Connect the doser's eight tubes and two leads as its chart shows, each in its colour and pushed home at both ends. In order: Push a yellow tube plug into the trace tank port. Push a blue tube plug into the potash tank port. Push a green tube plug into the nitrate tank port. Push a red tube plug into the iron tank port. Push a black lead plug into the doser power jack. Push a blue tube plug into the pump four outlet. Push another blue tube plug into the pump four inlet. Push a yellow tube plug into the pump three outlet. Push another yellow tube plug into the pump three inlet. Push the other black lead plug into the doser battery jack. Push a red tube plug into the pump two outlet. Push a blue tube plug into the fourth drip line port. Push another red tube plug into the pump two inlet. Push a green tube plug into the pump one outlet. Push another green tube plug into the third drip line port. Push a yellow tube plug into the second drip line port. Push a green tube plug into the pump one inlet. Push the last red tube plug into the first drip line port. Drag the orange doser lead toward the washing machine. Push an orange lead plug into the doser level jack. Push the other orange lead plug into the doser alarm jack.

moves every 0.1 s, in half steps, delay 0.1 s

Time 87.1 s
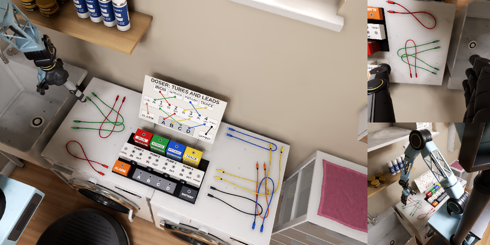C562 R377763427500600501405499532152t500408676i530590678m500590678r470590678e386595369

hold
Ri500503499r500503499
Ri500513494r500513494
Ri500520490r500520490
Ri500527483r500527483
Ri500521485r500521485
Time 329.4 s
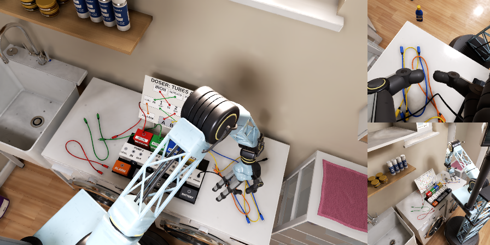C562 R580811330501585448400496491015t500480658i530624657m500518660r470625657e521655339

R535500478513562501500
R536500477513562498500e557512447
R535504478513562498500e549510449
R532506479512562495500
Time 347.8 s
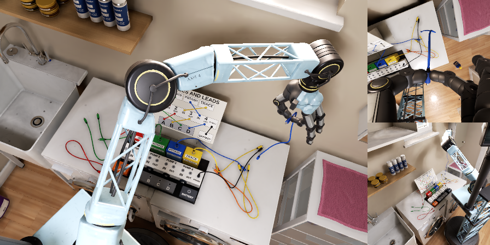C562 R601711369507599492572490431003t500485659i530595676m500511661r470594676e484637348

hold
hold
hold
hold
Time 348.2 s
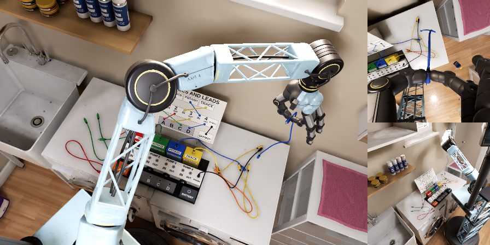C562 R601711369507599492572490431003t500485659i530595676m500511661r470594676e484637348

hold
hold
hold
hold
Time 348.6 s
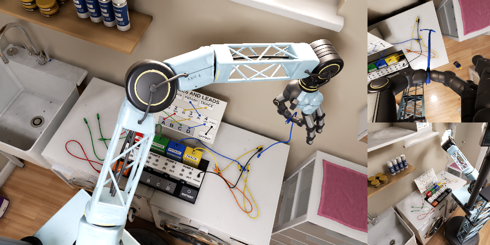C562 R601711369507599492572490431003t500485659i530595676m500511661r470594676e484637348

hold
hold
hold
hold
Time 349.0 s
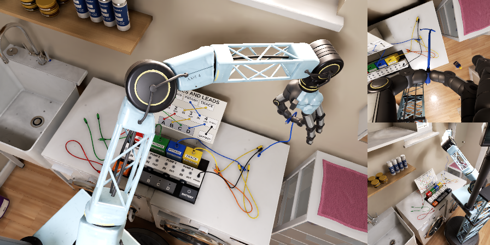C562 R601711369507599492572490431003t500485659i530595676m500511661r470594676e484637348

hold
hold
hold
hold
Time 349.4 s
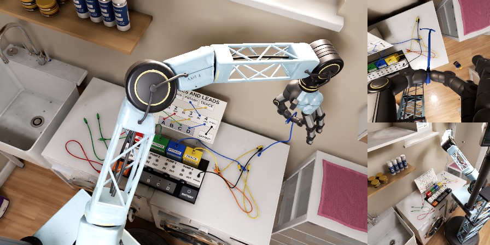C562 R601711369507599492572490431003t500485659i530595676m500511661r470594676e484637348

hold
hold
hold
hold
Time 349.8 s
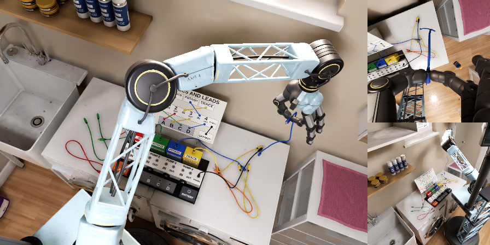C562 R601711369507599492572490431003t500485659i530595676m500511661r470594676e484637348

hold
hold
hold
hold
